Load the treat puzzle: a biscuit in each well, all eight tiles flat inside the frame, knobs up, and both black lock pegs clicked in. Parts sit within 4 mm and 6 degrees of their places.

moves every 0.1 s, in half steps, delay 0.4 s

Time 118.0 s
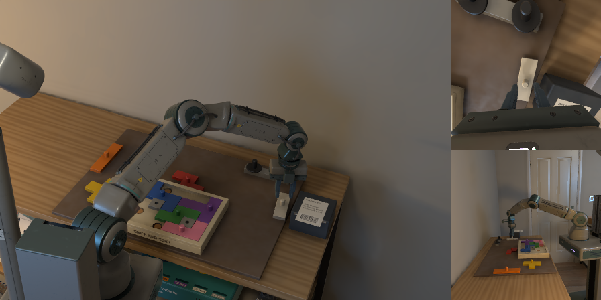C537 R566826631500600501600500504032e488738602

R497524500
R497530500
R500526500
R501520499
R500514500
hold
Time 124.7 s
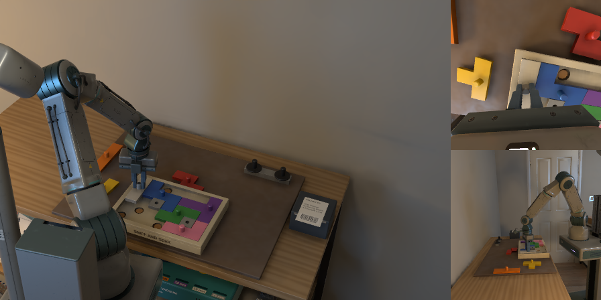C537 R452826635500600501600500492014e410706587

hold
hold
R500498500
R500486500
R497470503
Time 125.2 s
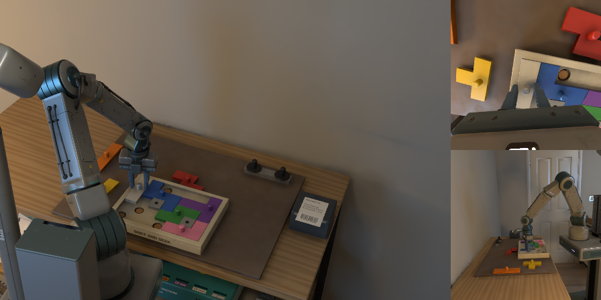C537 R452826635500600501600500493033e410706587

R487454518500496500500e487490480
R473450542500490500500
R455466566500482500500
R443486583500476500500
R436498590500474500500
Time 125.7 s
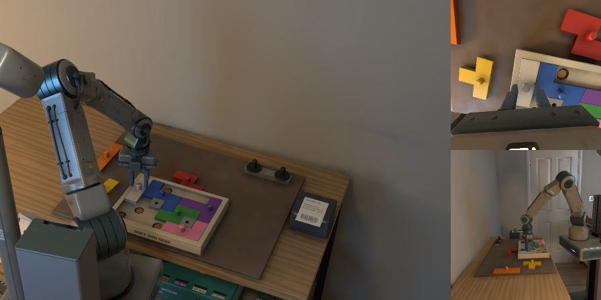C537 R452822636500600501600500493033e409704584

R436500590500474500500e478546537
R436504590500476500500
R439508590500476500500
R440516589500476500500
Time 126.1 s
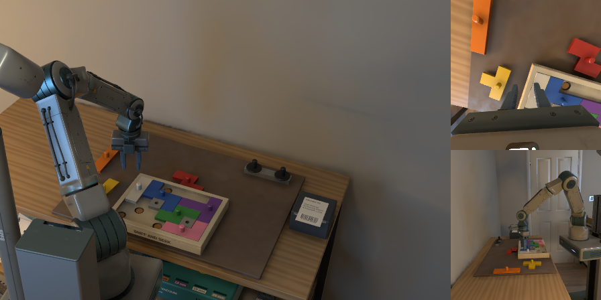C537 R442815650500600501600500507033e405709587

R446524583501478501500
R454532568501482501500
R466536548501486501500
R482532528501492501500
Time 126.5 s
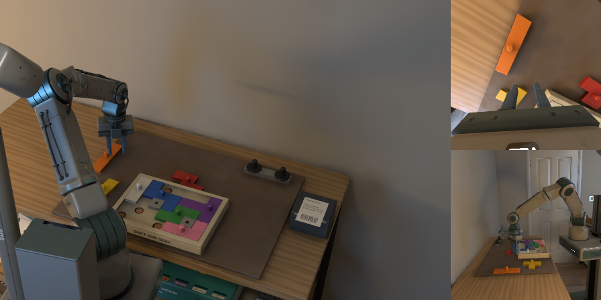C537 R428816670501600500597499525033e402721596

R494524511
R500512503e494512503
hold
hold
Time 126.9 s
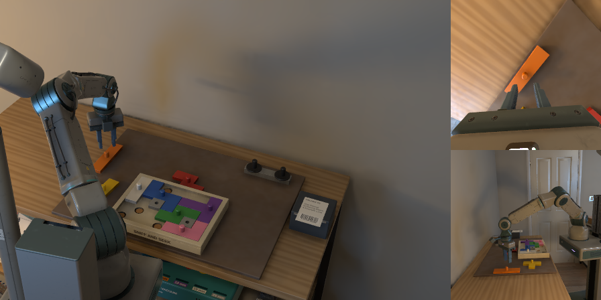C537 R419823683500600500593500537033e403731604

hold
hold
hold
R501512501
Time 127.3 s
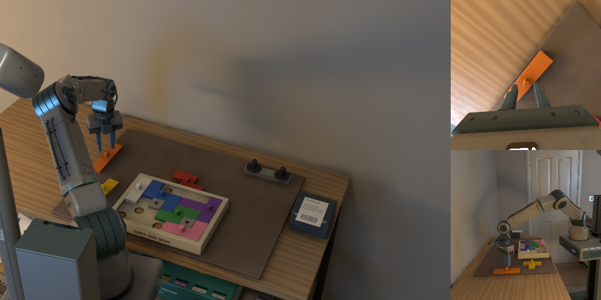C537 R418825684500600500593500538033e402733604

R501524501
R501530501
R500528500
R500520500
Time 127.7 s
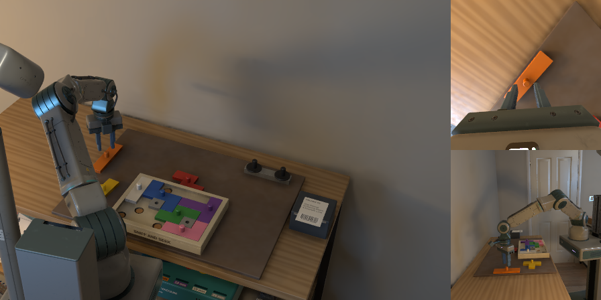C537 R419826684500600500593500538033e402733604

R500514500
R500508500
hold
hold
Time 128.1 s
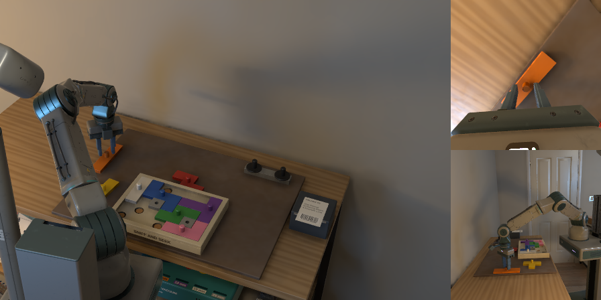C537 R419832684500600500593500538033e402736606

R503498500
R503498500500500500475
hold
hold
hold
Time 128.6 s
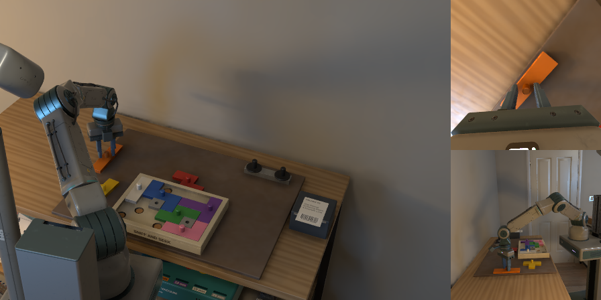C537 R419833684500600500593500538033e402737606

R500498500
R501488499
R504472496500502500500
R522452482500514500500
R542440469500528500500
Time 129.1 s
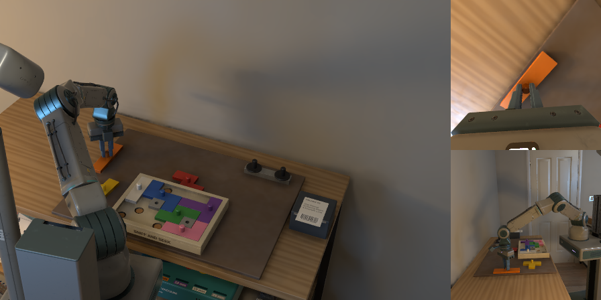C537 R419833684500600500593500538015e402737606

R565442453500542500500e504444469
R581456440500550500500e505450470
R587470435499556499500
R590480432499558499500
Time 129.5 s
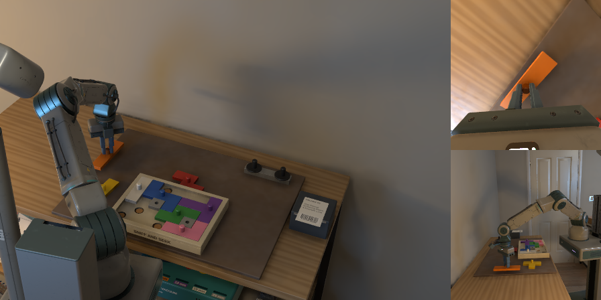C537 R422826682500600501595500531015e403729603

R593490432499560499500
R594496431500560500500e517478492
R594500431500560500500e519484496
R591500431500558500500e521486499
